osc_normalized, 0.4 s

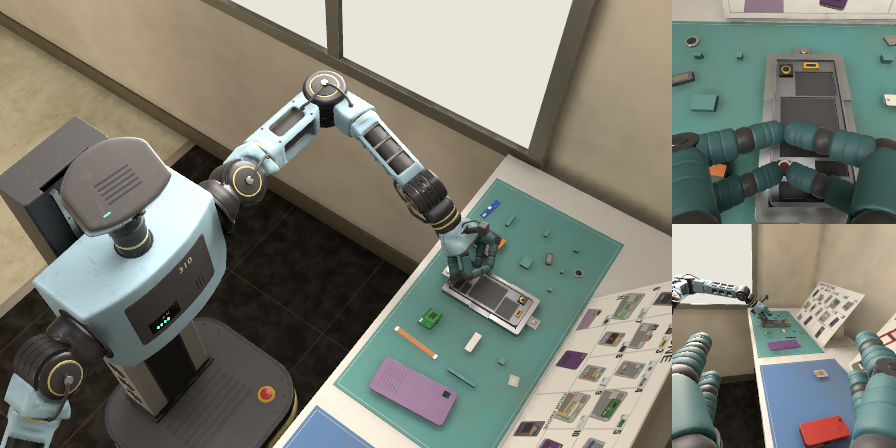R 392 -335 289, 27 96 -7, 96 -26 10, 112, tips 19 -66 131, 19 66 131, -19 66 131, -19 -66 131. L 540 437 33, 74 -1 -68, -1 -100 0, 0, tips 19 7 108, 19 -7 108, -19 -8 109, -19 9 109. Base. Camera 763 -325 1290, -36 45 -82, 80 59 -3

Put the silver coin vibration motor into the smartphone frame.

[0.000, 0.000, 0.000, 0.000, 0.000, 0.000, -1.00, 0.000, 0.000, 0.000, 0.000, 0.000, 0.000, 0.000, 0.000, 0.000, 0.000, 0.000, 0.000, 0.001, 0.003, -0.014, 0.000, 0.000, 0.000, 1.00, 0.000, 0.000, 0.000, 0.000, 0.000, 0.000, 0.000, 0.000, 0.000, 0.000, 0.000, 0.000, 0.000, 0.000, 0.000]
